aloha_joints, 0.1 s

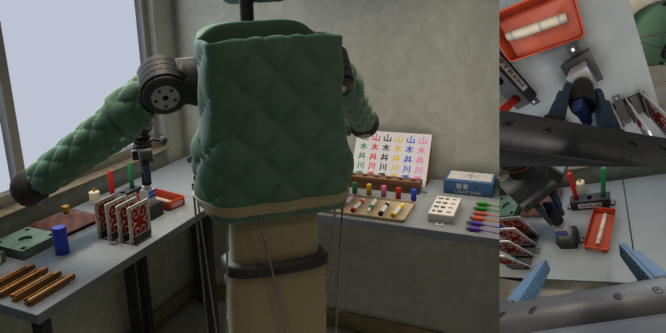R joints 56 37 -81 131 34 -55 -144, 569 102 232, 37 66 -65, 87 -49 0, 110. L joints 27 52 -38 124 58 -103 147, 596 294 156, 0 0 -100, -99 -11 0, 34. Torso joints 875. Base. Camera -1462 374 771, 93 -22 -28, -24 -97 -5
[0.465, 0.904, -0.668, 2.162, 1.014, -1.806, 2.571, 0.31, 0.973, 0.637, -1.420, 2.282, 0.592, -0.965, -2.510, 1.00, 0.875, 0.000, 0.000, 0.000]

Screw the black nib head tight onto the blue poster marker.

[0.444, 0.890, -0.636, 2.159, 1.009, -1.824, 2.721, 0.22, 0.973, 0.637, -1.420, 2.282, 0.592, -0.965, -2.510, 1.00, 0.875, 0.000, 0.000, 0.000]
